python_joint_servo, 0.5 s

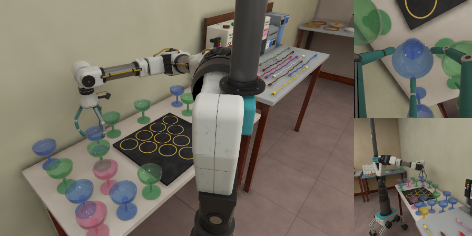R joints 65 56 -69 102 74 -90 -51, 578 -340 112, 0 0 -100, -6 100 0, 88, tips 0 -51 200, 43 25 200, -44 26 200. Torso joints 345. Base. Camera 20 450 771, 18 -82 -55, -98 -22 0
arm.servo_j([1.126, 0.986, -1.207, 1.787, 1.296, -1.577, -0.884])
arm.gripper.move(0.088)
arm.move_thumb(0.000, -0.051, 0.200)
arm.move_index(0.043, 0.025, 0.200)
arm.move_middle(-0.044, 0.026, 0.200)
torso.move(0.345)
base.move(0.000, 0.000, 0.000)

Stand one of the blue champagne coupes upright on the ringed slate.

arm.servo_j([1.153, 1.089, -1.196, 1.900, 1.354, -1.600, -0.868])
arm.gripper.move(0.072)
arm.move_thumb(0.000, -0.047, 0.199)
arm.move_index(0.038, 0.022, 0.199)
arm.move_middle(-0.038, 0.022, 0.199)
